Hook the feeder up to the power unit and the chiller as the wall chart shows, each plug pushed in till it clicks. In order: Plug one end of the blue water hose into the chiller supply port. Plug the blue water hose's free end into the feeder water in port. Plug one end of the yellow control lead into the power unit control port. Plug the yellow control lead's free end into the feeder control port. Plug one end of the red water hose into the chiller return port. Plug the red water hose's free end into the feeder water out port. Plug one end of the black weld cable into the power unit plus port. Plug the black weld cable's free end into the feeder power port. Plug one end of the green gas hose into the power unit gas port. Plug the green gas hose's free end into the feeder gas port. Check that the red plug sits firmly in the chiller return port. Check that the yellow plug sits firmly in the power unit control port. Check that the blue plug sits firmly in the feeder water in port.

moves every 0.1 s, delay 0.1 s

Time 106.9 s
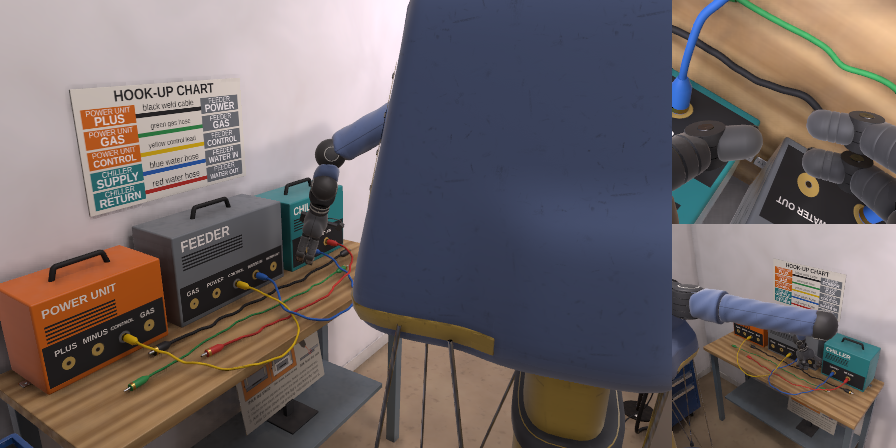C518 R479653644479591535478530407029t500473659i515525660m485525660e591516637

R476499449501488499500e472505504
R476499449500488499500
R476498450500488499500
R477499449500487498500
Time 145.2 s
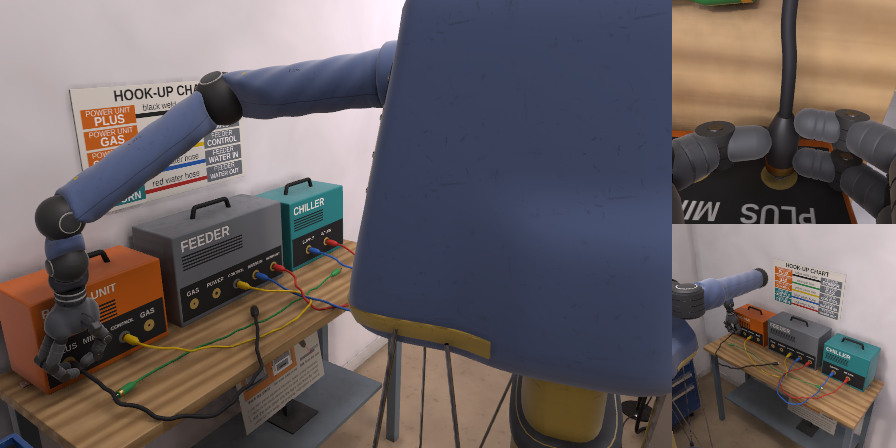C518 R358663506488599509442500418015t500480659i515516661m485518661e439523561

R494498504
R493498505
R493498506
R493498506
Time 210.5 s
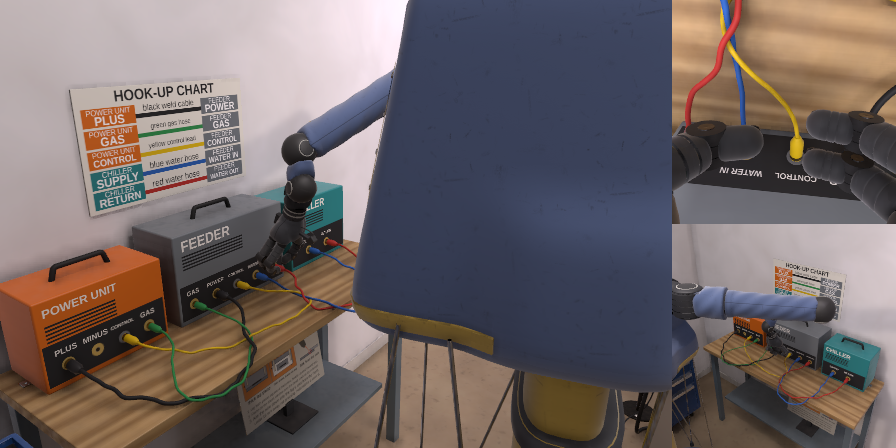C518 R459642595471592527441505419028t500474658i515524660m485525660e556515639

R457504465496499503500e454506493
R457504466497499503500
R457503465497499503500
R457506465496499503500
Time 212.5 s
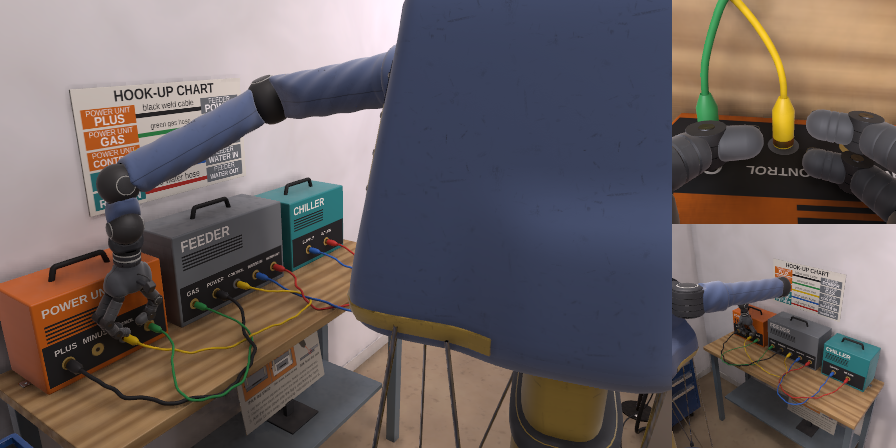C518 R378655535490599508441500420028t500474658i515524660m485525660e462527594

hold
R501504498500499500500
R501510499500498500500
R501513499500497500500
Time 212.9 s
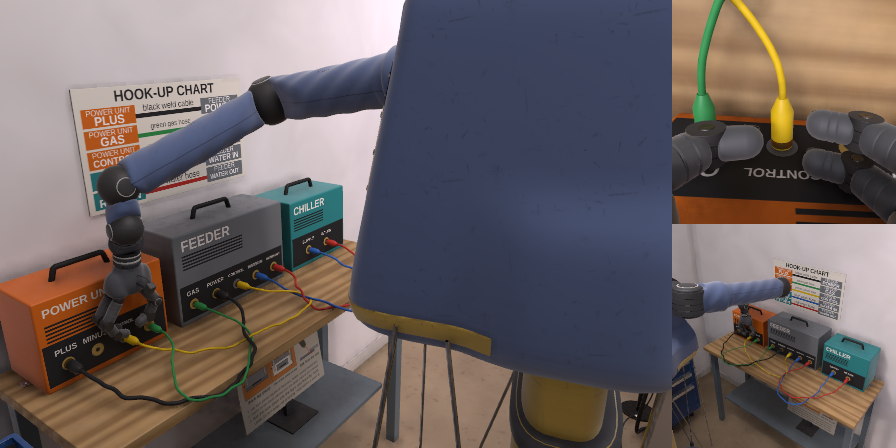C518 R378656535489599508441500419028t500474658i515524660m485525660e462527594

R501512499500497501500
R501511499500497501500
R502511499
R501506499500499500500
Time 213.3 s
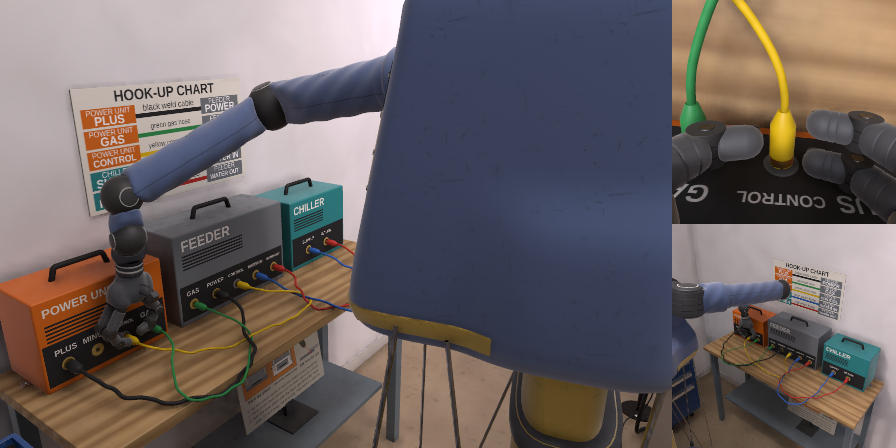C518 R379662535488599507445500417028t500474658i515524660m485525660e462530593

R501502499
hold
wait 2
Rt500505500i500496500m500496500
Ri500495500m500495500
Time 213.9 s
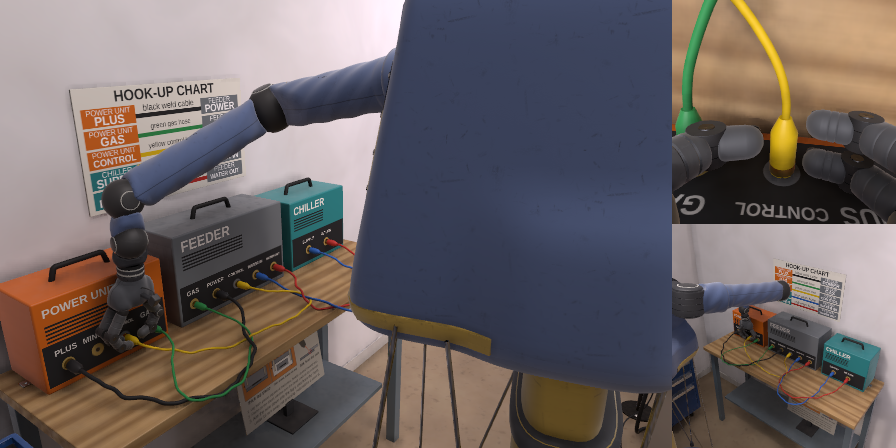C518 R379663535489599507445500416028t500474658i515524660m485525660e463532593

Rt500505500i500495500m500495500
Rt500503500i500495500m500495500
Rt500502500i500495500m500495500
Rt500503500i500495500m500495500
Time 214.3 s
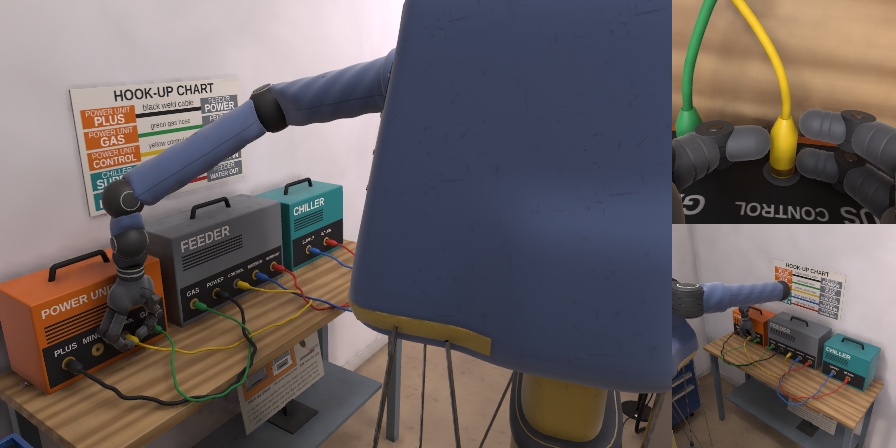C518 R379663535488599507445500416017t500480659i515519660m485519660e463532593

Rt500503500i500495500m500495500
Rt500504500i500495500m500500499
Rt500500499i500499499m500499499
Rt500504497i500496497m500495497
Rt500509494i500492495m500490496
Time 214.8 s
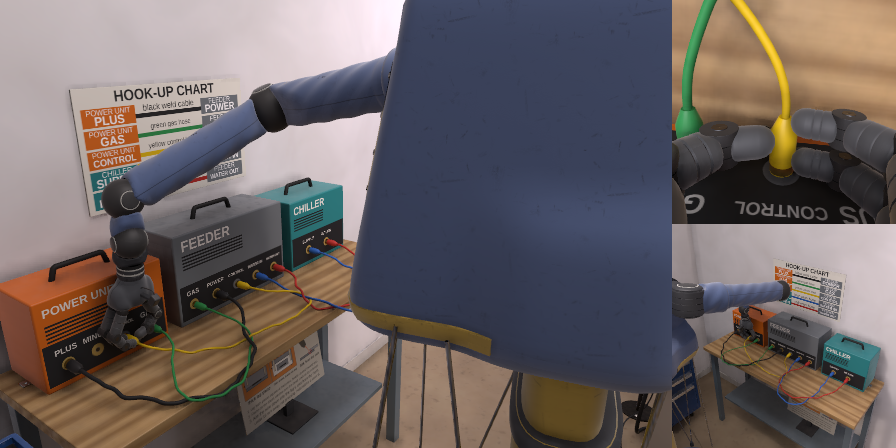C518 R379663535488599507445500416012t500482659i515514661m485517660e463532593

hold
Rt500510495i500491495
Rt500511494i500490494m500489495
Rt500512493i500489493m500488494
Rt500513492i500488493m500487494
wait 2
R499498497500501500500
R498498495500503500500e495501494
R497498496e494498494
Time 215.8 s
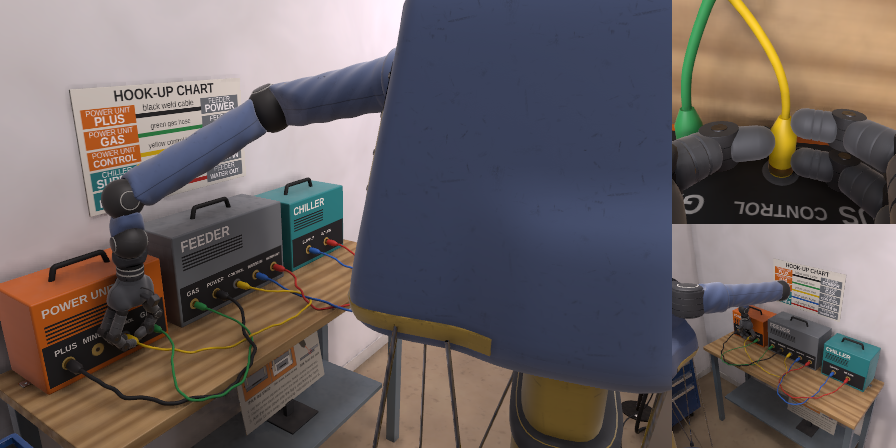C518 R379663535489599507444500417011t500482659i515514661m485516660e462532593

Re496500496
R496498499500500500500
R494498501
R493498502
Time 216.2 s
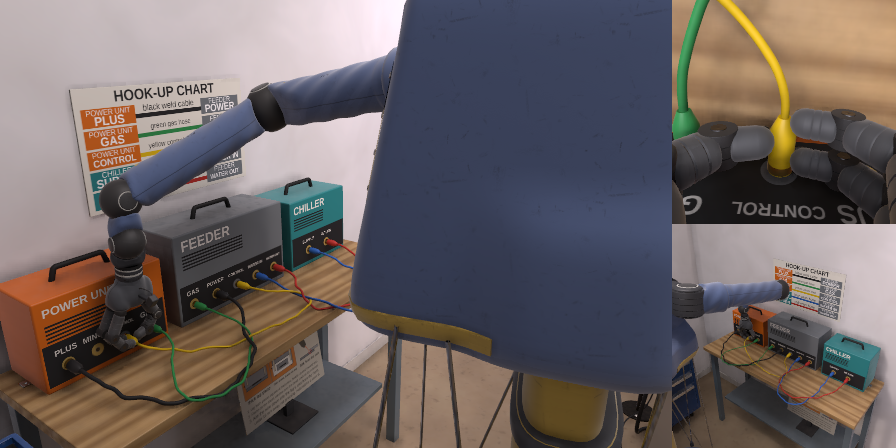C518 R378663535489599508443500418011t500481659i515514661m485515660e461531592

R492498503
R491499504
R490499505
R500499499500500500500
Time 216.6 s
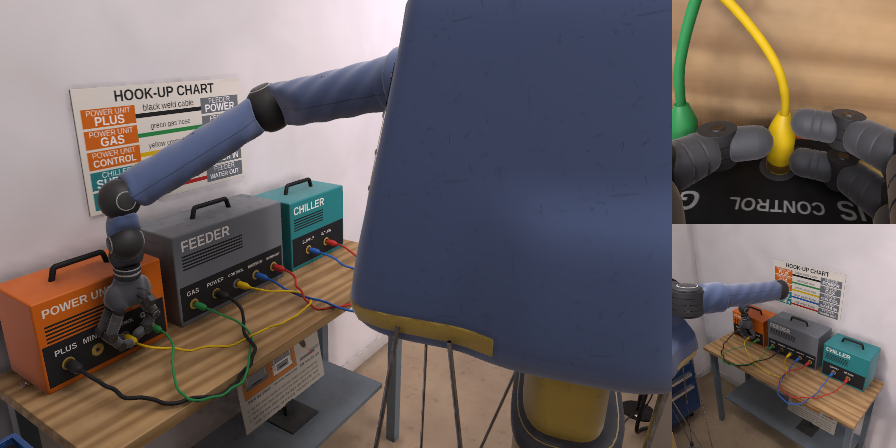C518 R377663535489599508443500418011t500481659i515514661m485515660e461531591

hold
R502499497
hold
hold
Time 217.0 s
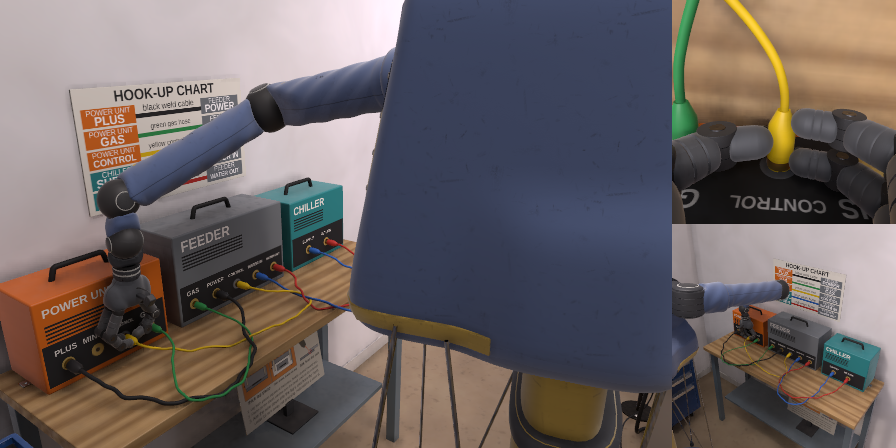C518 R377663535489599508443500418011t500481659i515514661m485515660e461531592

hold
hold
R501498496
R502498496
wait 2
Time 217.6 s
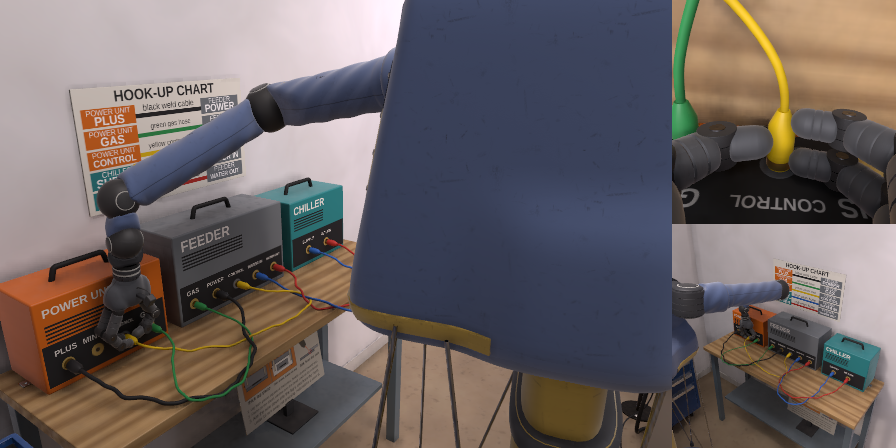C518 R377663535489599508443500418011t500481659i515514661m485515660e461531592

R501498499500500500500
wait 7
Rt500510494i500492495m500492496
Rt500503499i500497499m500498499
Rt500499500i500501500m500501500
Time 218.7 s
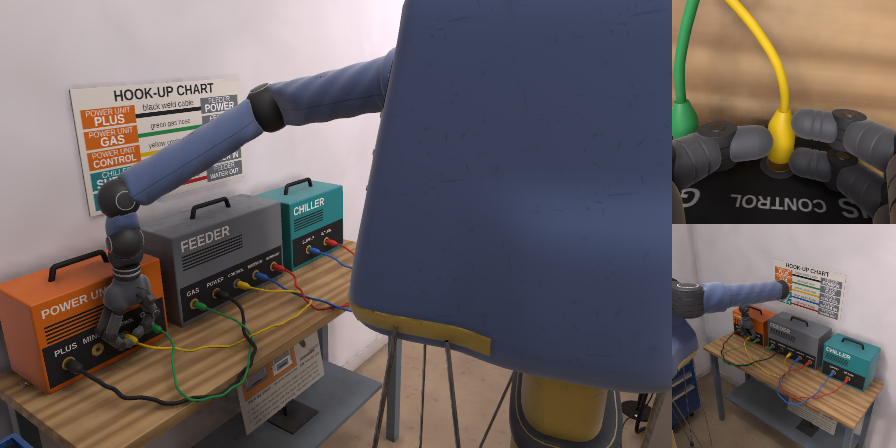C518 R377663535489599508443500418012t500481659i515514661m485515660e461531592

R501499499t500497500i500502500m500503500
Rt500496500i500504500m500504500
Rt500495500i500506500m500506500
Rt500495500i500509500m500508500
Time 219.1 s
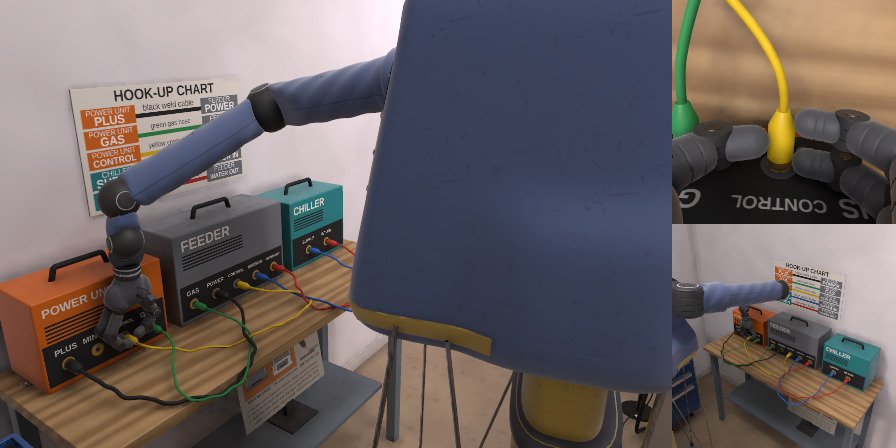C518 R377663535489599508443500418018t500477659i515517661m485518660e461531592

Ri500507499m500506500
R500498499t500499499i500504499
hold
hold
hold
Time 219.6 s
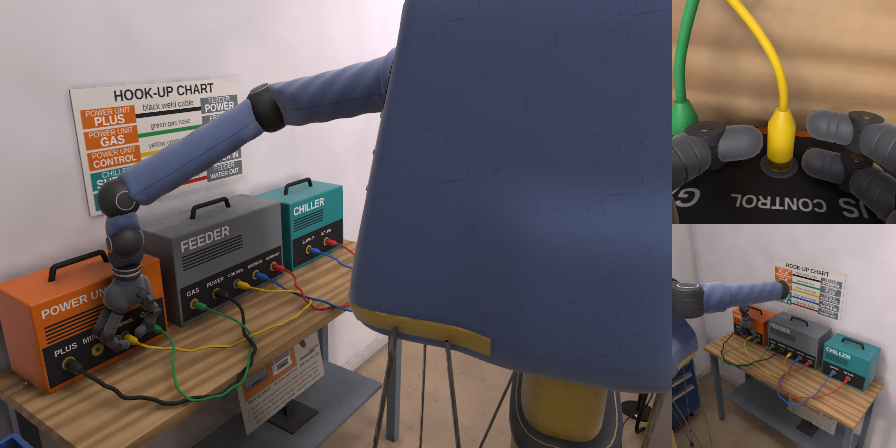C518 R377663535489599508443500418028t500474658i515525660m485524660e461531592

R502497498
R507489496
R514481496500500501500
R525477507500500504500
R533479521501500508500
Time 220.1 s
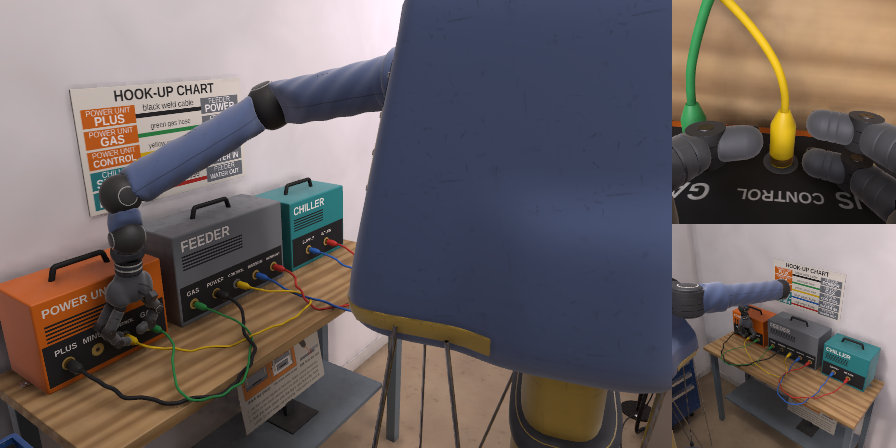C518 R379659535489599508443500418029t500474658i515525660m485525660e463529594

R537484534502499512500e553490549
R537491540503499515500e561495549
R536496543504500515500e564500545
R535499543504501512500e563503539
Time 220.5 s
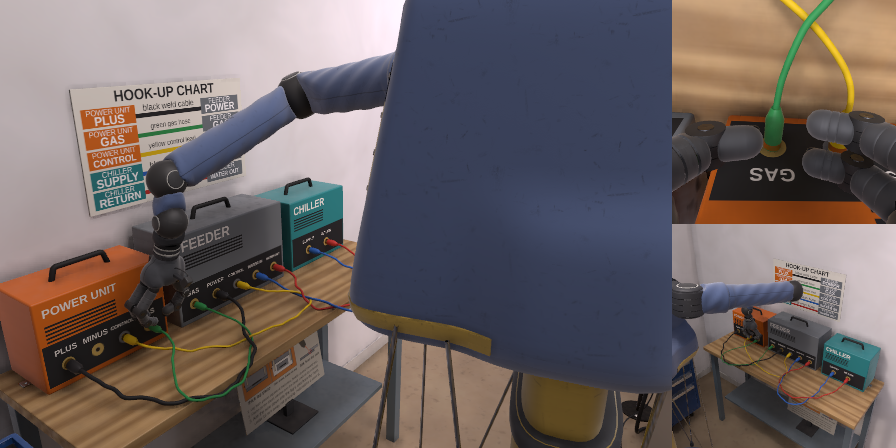C518 R393653547473596510444493417029t500474658i515525660m485525660e483525613

R534499544504501507500e557500532
R533499543504501503500e550497526
R533498543504501500500e544493521
R534499544504501499500e544493519
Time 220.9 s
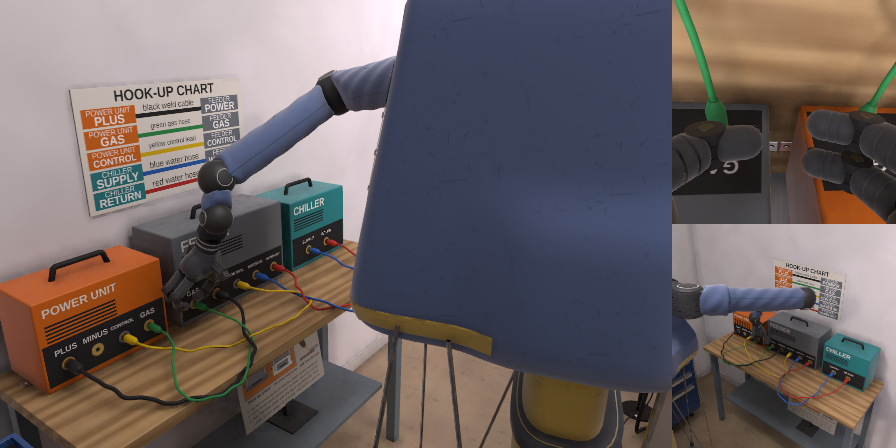C518 R407653566462591516444491417029t500474658i515525660m485525660e506525626

R534499543503502498500e544495517
R534499543503502498500e543494515
R534498543502502496500e541493513
R534498543501501494500e538491511
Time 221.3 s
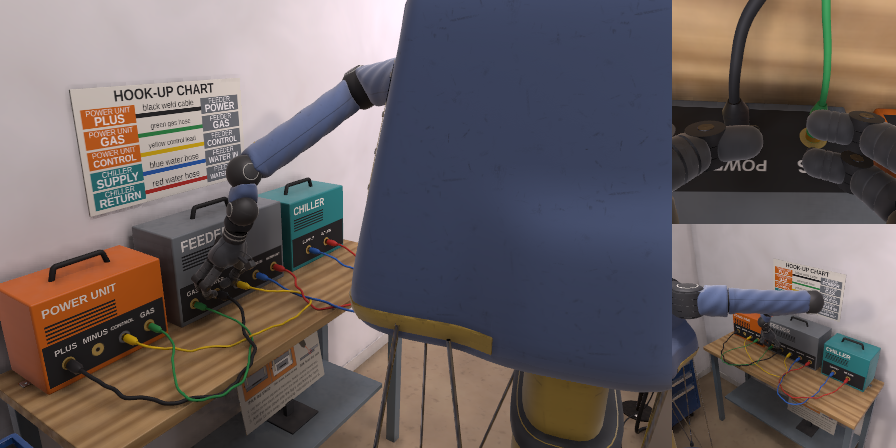C518 R421653585464591521442496418029t500474658i515525660m485525660e524522633

R533498543498501491500e533490508
R532499544494501488500e529491506
R531499546491501486500e526489506
R529499546491501488500
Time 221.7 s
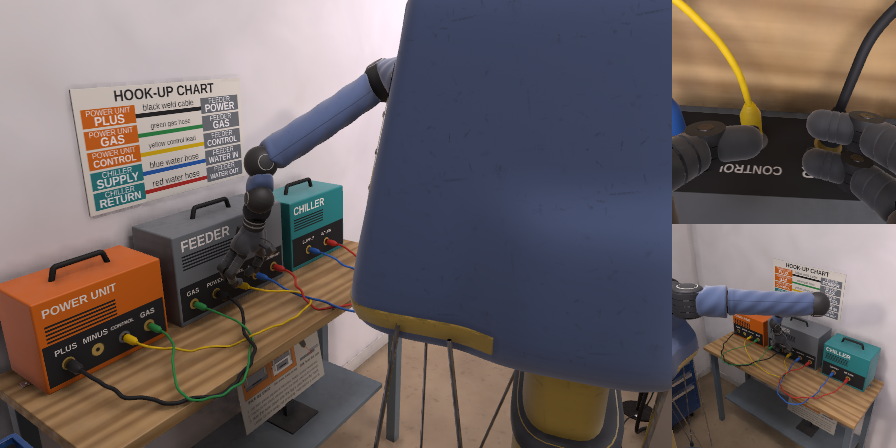C518 R436653604475595518441500419029t500474658i515525660m485525660e539517637

R523499542494500491500
R518501535496500495500
R509502524
R504503516
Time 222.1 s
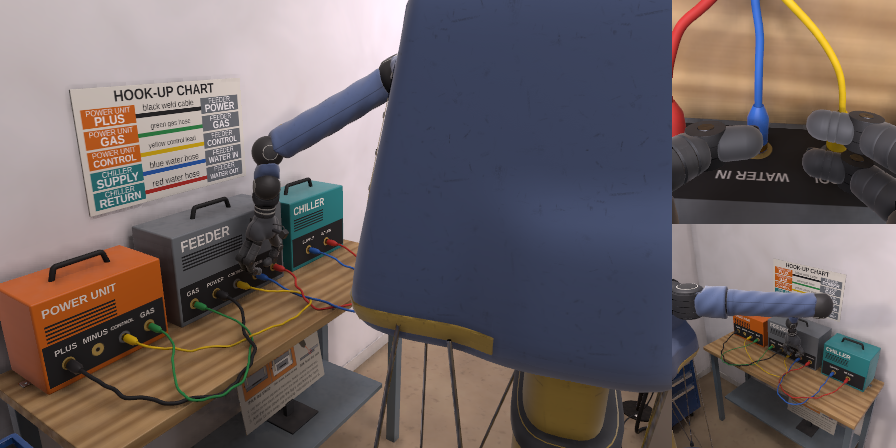C518 R446654621488599508441499419029t500474658i515525660m485525660e548515639

R500502507501500499500
hold
hold
hold
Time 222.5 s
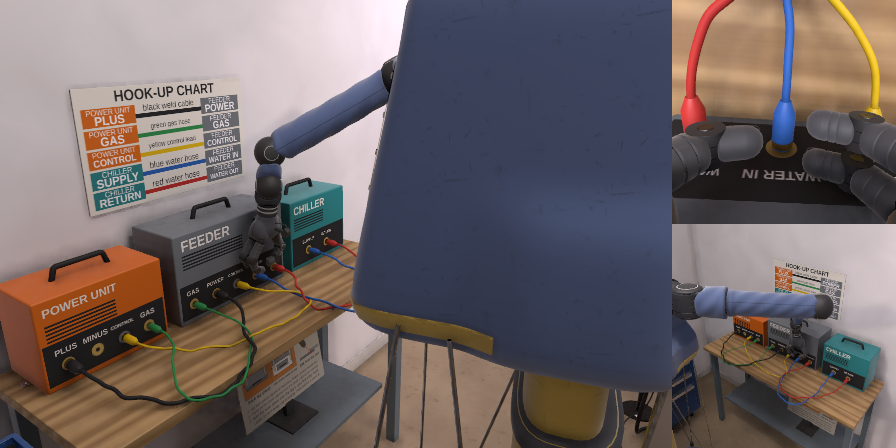C518 R447655626489599508441500419029t500474658i515525660m485525660e549516639

R501503499
R500508499500501500500
R500511499
R499511499e493503499
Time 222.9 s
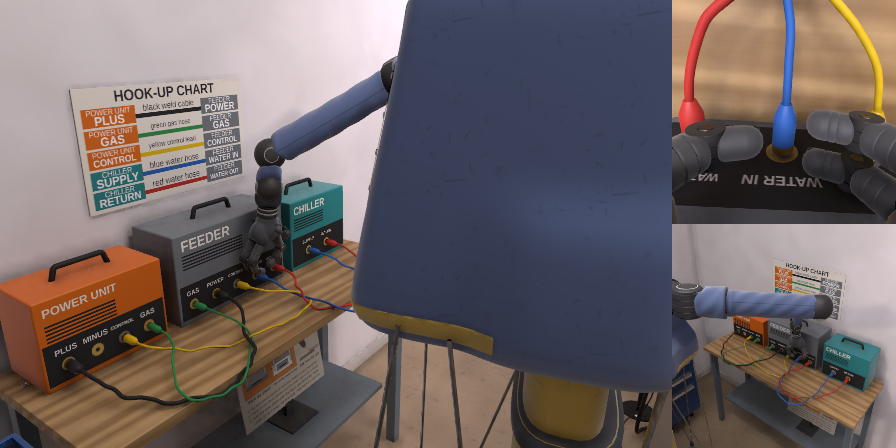C518 R447657626489599508440500420029t500474658i515525660m485525660e548517639

R500511499
R500510499
R501506499
hold
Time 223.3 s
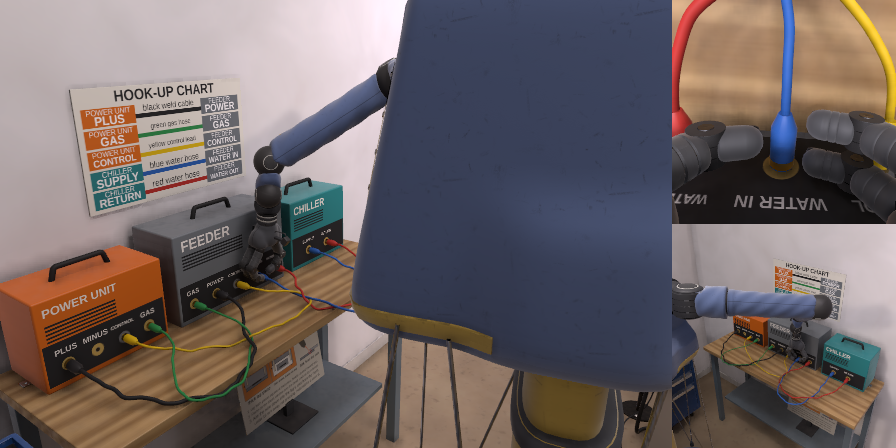C518 R446663626489599508440500420029t500474658i515525660m485525660e546518638

hold
hold
Rt500506501i500496500m500495500
Ri500495500
Rt500506500i500495500m500495500
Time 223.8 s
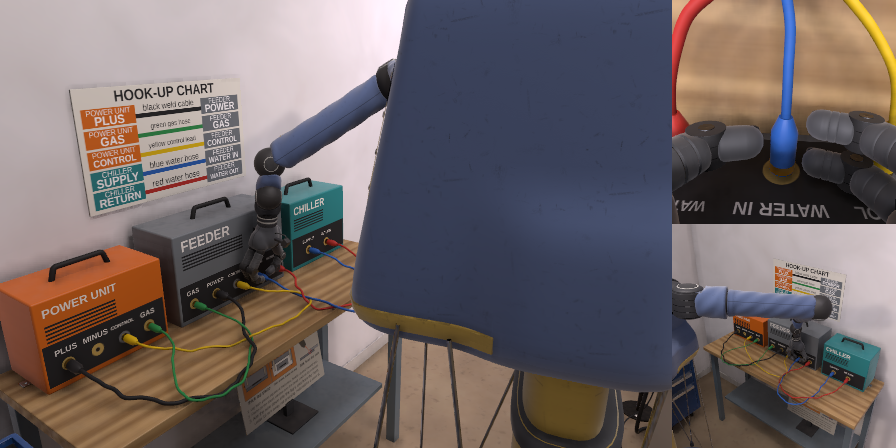C518 R446663626489599508440500420027t500475658i515524660m485524660e546518638

Ri500495500m500495500
Rt500502500i500495500m500495500
Rt500502500i500495500m500495500
Rt500503500i500495500m500494500
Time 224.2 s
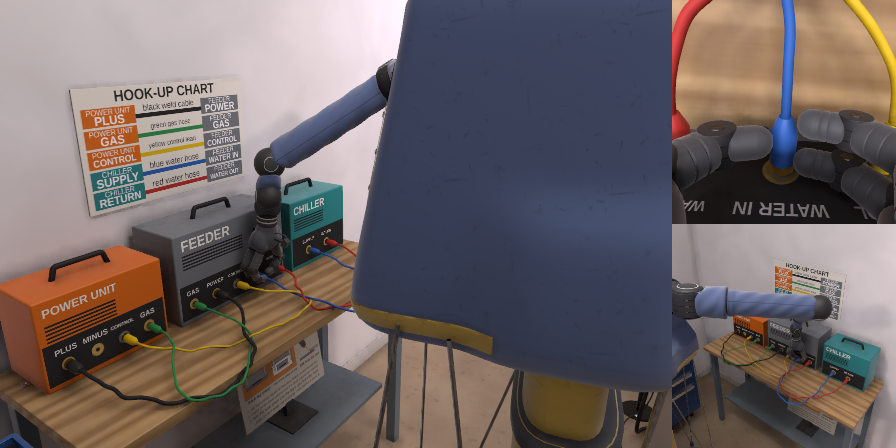C518 R446663626489599508440500420014t500481659i515518660m485517660e546518638

Rt500499500i500495500m500500499
R501499499t500500499i500499500m500498499
Rt500505497i500496498m500495497
Rt500511494i500493495m500491496
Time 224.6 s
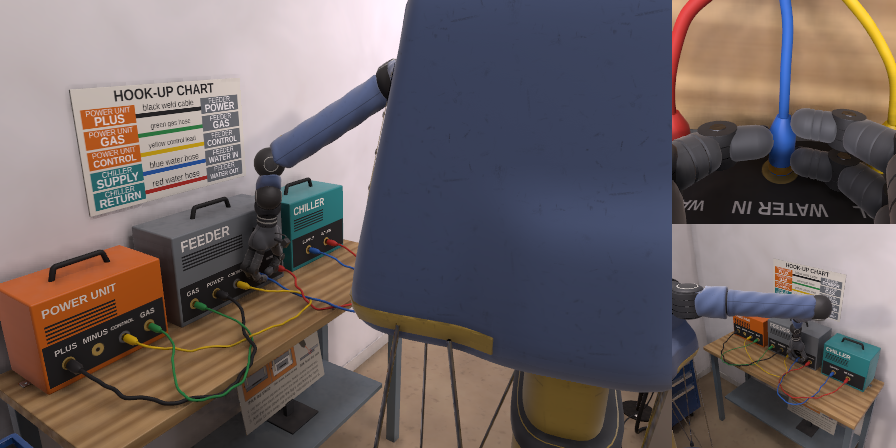C518 R446663626489599508440500420012t500481659i515514661m485516660e546518638

Rt500511494i500492495m500490495
Rt500512493i500491494m500489494
Rt500513492i500489493m500487494
Rt500514492
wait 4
R499498501
R497498502
R495498503
R493498505
R492498506
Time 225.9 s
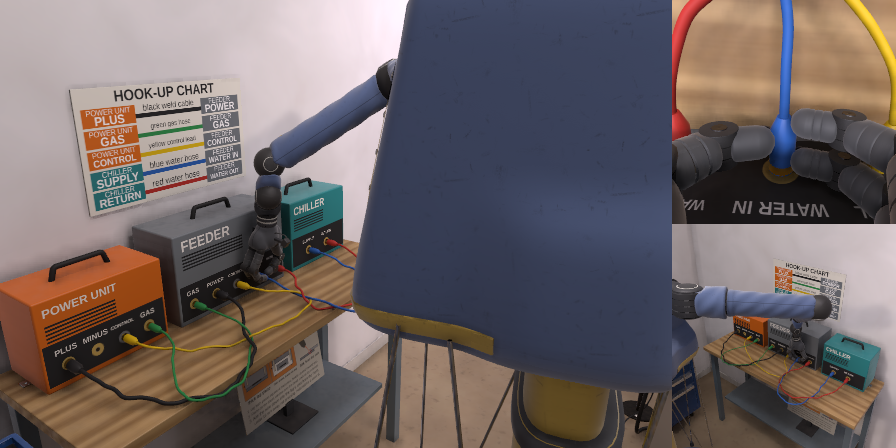C518 R446663626489599508440500420011t500482659i515514661m485516661e545518638

R491498507
R490498507
R490498507
R490498507
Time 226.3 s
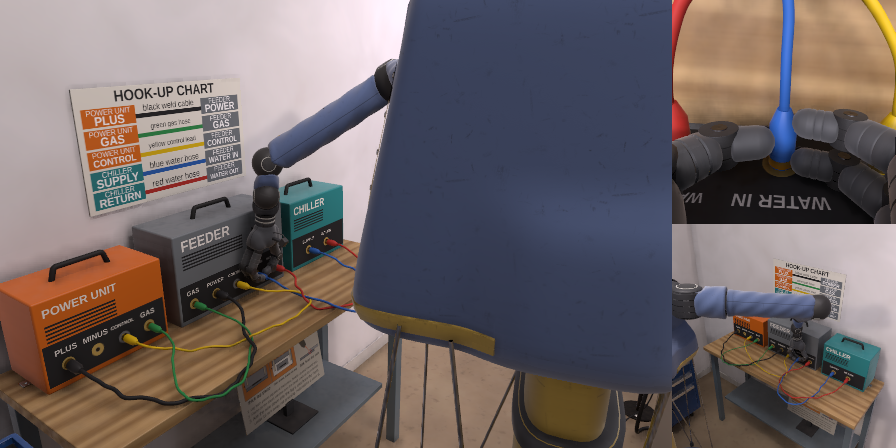C518 R445663627489599508440500420011t500482659i515515661m485516660e544519638

R501498499
hold
hold
hold
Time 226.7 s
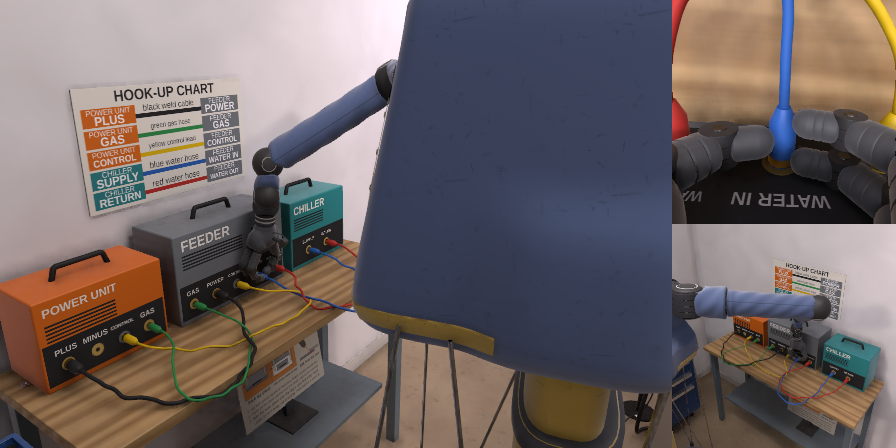C518 R444663627489599508440500420012t500482659i515515660m485516660e544519638

hold
hold
R501498499
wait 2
R502498498t500507496i500494497m500493497
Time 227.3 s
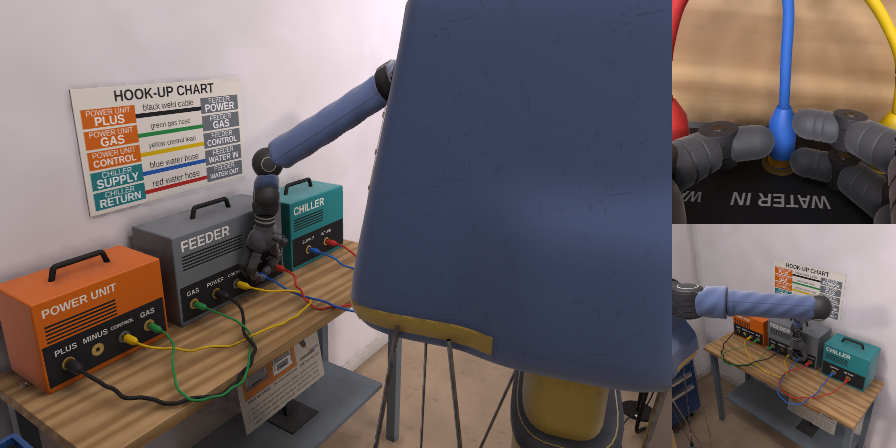C518 R445663627489599508440500420011t500482659i515515661m485516661e544519638

Rt500499500i500499500m500499500
Rt500498500i500502500m500502500
Rt500497500i500503500m500503500
Rt500496500i500504500m500505500
R500499499t500493500i500508500m500508500
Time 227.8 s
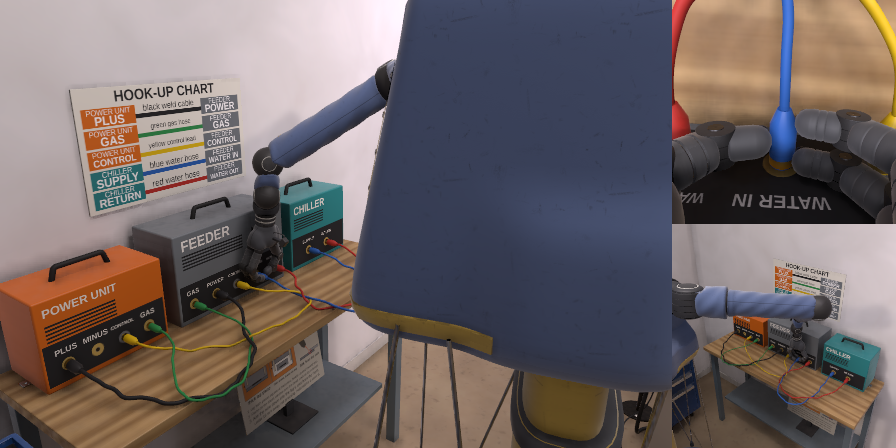C518 R445663627489599508440500420016t500479659i515517661m485518661e545519638

Rt500493500i500509500m500509500
Rt500495499i500507499m500506499
hold
hold
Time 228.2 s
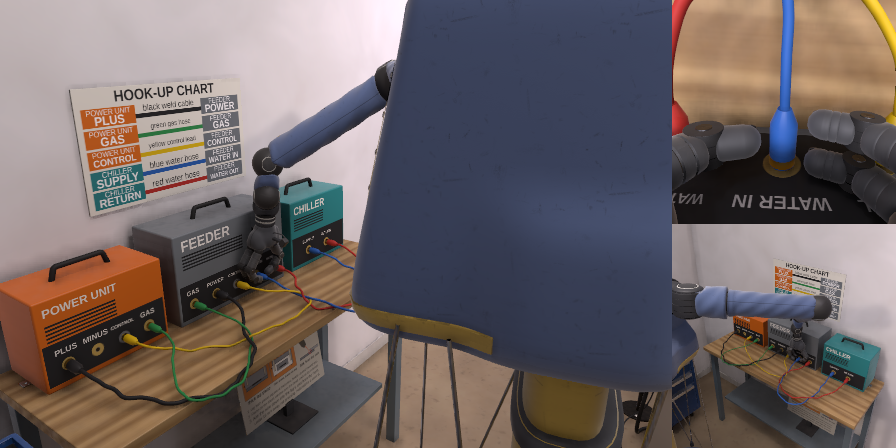C518 R445663627489599508440500420032t500472659i515526660m485526660e545519638

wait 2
R503494498t500501500
R506486495
R512477493503500502500
R520471492508500504500
